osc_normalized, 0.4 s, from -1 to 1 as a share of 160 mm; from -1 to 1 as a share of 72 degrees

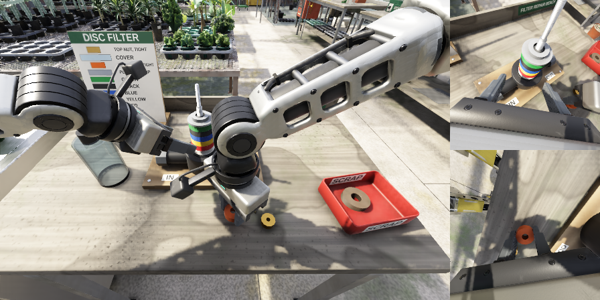R 310 -16 44, 0 0 -100, 79 62 0, 32. L 431 102 131, 50 -49 -71, -70 -71 0, 76. Base. Head 0 43. Camera 123 0 392, 73 0 -69, 0 -100 0

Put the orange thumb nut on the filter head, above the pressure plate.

[0.144, 0.061, 0.521, 0.003, -0.002, 0.180, 0.57, -0.033, 0.470, 0.234, -0.001, -0.001, 0.001, -0.20, 0.000, 0.000, 0.000, 0.000, 0.000]
